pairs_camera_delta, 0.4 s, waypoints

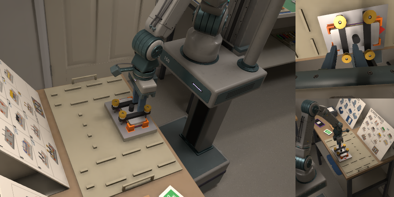R -31 17 944, -14 74 66, -39 -66 65, 32. Base. Camera 746, 14 -74 -66

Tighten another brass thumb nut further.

position x=-11 y=+3 z=-5 rotation rx=+7.1 ry=-35.5 rz=-32.0 | base forward=+0 left=+0 turn_left=+0.0
